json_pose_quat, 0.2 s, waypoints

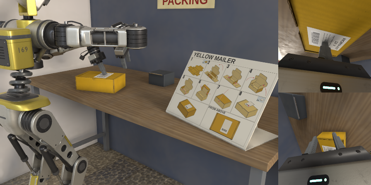R 426 -263 168, 45 10 -88, -86 -19 -47, 50. L 431 -102 94, 9 -42 -90, 98 21 0, 0. Base. Camera -771 -1086 438, 81 51 -29, 53 -85 -1
{"right": {"position": [0.426, -0.263, 0.168], "rotation": [0.188, -0.757, 0.608, -0.150], "gripper": 0.050}, "left": {"position": [0.431, -0.102, 0.094], "rotation": [0.171, 0.613, 0.759, -0.135], "gripper": 0.000}, "base": [0.000, 0.000, 0.000]}

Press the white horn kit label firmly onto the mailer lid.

{"right": {"position": [0.432, -0.270, 0.168], "rotation": [0.187, -0.756, 0.608, -0.151]}, "left": {"position": [0.431, -0.102, 0.096], "rotation": [0.169, 0.613, 0.759, -0.136]}}
